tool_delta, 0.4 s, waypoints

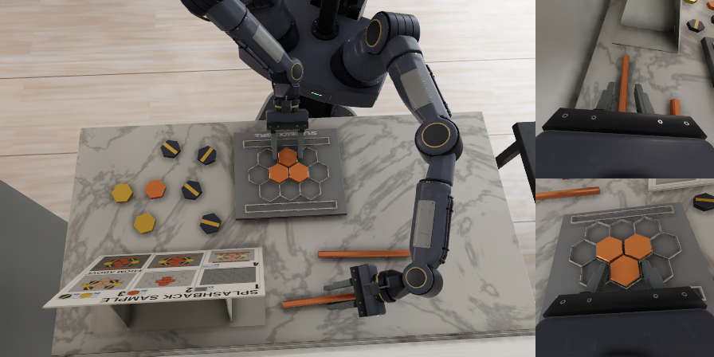R 63 1052 496, 3 64 -76, -100 0 -4, 59. L 161 1037 110, -78 62 -9, -12 0 99, 33. Base. Camera 1091, 1 93 37, 100 -1 0

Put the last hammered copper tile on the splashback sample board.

R508501494500500500499 L500500500500500500500 B500500500
